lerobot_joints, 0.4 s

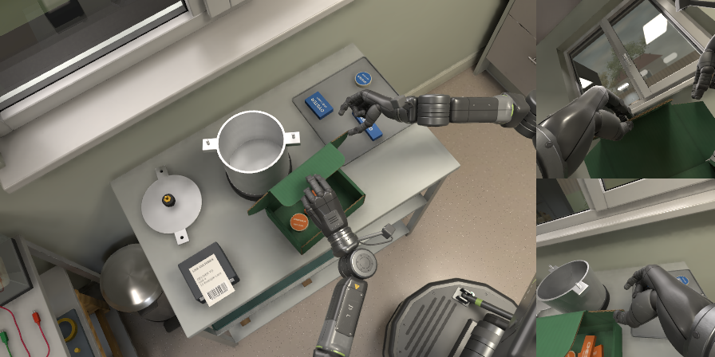R joints 69 48 -48 106 41 -65 101, 641 -196 210, 44 62 -65, 81 -58 -1, 30, tips 15 16 125, 15 77 125, 6 44 74, -10 40 66, -22 39 60. L joints 83 34 -90 108 -38 -52 113, 617 -5 227, 81 -45 -38, -37 11 -92, 0, tips 14 -38 124, 23 -50 125, 6 -52 124, -10 -42 57, -22 -41 51. Torso joints 190. Base. Camera 366 349 1294, 30 -26 -92, -81 -58 -10
{"right_j1.pos": 69.5, "right_j2.pos": 48.1, "right_j3.pos": -47.8, "right_j4.pos": 105.7, "right_j5.pos": 40.7, "right_j6.pos": -65.2, "right_j7.pos": 101.2, "right_grip.pos": 31, "right_thumb_x.pos": 14.8, "right_thumb_y.pos": 15.7, "right_thumb_z.pos": 124.7, "right_index_x.pos": 15.2, "right_index_y.pos": 77.2, "right_index_z.pos": 125.1, "right_middle_x.pos": 6.3, "right_middle_y.pos": 43.7, "right_middle_z.pos": 73.9, "right_ring_x.pos": -9.7, "right_ring_y.pos": 40.1, "right_ring_z.pos": 66.1, "right_little_x.pos": -21.6, "right_little_y.pos": 39.3, "right_little_z.pos": 59.8, "left_j1.pos": 82.9, "left_j2.pos": 34.2, "left_j3.pos": -90.2, "left_j4.pos": 107.6, "left_j5.pos": -37.9, "left_j6.pos": -51.6, "left_j7.pos": 112.9, "left_grip.pos": 0, "left_thumb_x.pos": 14.4, "left_thumb_y.pos": -37.9, "left_thumb_z.pos": 123.8, "left_index_x.pos": 23.0, "left_index_y.pos": -50.2, "left_index_z.pos": 124.6, "left_middle_x.pos": 5.6, "left_middle_y.pos": -52.1, "left_middle_z.pos": 123.7, "left_ring_x.pos": -10.3, "left_ring_y.pos": -41.6, "left_ring_z.pos": 56.7, "left_little_x.pos": -21.8, "left_little_y.pos": -41.4, "left_little_z.pos": 51.1, "t1.pos": 189.9, "forward.pos": 0.0, "left.pos": 0.0, "turn_left.pos": 0.0}

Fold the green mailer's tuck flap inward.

{"right_j1.pos": 69.6, "right_j2.pos": 48.0, "right_j3.pos": -47.8, "right_j4.pos": 105.5, "right_j5.pos": 40.8, "right_j6.pos": -65.2, "right_j7.pos": 101.1, "right_grip.pos": 26, "right_thumb_x.pos": 14.8, "right_thumb_y.pos": 21.2, "right_thumb_z.pos": 123.7, "right_index_x.pos": 15.2, "right_index_y.pos": 73.2, "right_index_z.pos": 125.1, "right_middle_x.pos": 6.3, "right_middle_y.pos": 44.0, "right_middle_z.pos": 73.6, "right_ring_x.pos": -9.7, "right_ring_y.pos": 40.1, "right_ring_z.pos": 65.1, "right_little_x.pos": -21.4, "right_little_y.pos": 39.2, "right_little_z.pos": 59.2, "left_j1.pos": 83.2, "left_j2.pos": 34.1, "left_j3.pos": -90.9, "left_j4.pos": 108.1, "left_j5.pos": -34.7, "left_j6.pos": -52.4, "left_j7.pos": 111.0, "left_grip.pos": 0, "left_thumb_x.pos": 15.4, "left_thumb_y.pos": -45.4, "left_thumb_z.pos": 120.8, "left_index_x.pos": 22.5, "left_index_y.pos": -46.9, "left_index_z.pos": 123.2, "left_middle_x.pos": 5.6, "left_middle_y.pos": -48.3, "left_middle_z.pos": 122.2, "left_ring_x.pos": -10.6, "left_ring_y.pos": -41.8, "left_ring_z.pos": 56.6, "left_little_x.pos": -21.4, "left_little_y.pos": -41.4, "left_little_z.pos": 50.9, "t1.pos": 189.6, "forward.pos": 0.1, "left.pos": 0.3, "turn_left.pos": 0.0}
